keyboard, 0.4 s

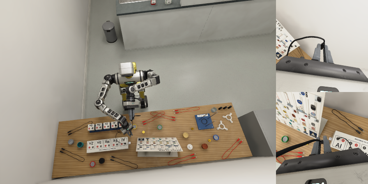R -145 1455 214, 30 82 -49, -80 -7 -59, 10. L -100 1056 276, 4 32 -95, -70 -66 -26, 11. Base. Camera 2467, -5 91 42, 100 5 0

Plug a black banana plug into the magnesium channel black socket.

R> a101 r14 s46 e13 l2 x10 L> a33 f22 w6 i5 e1 l10 x11
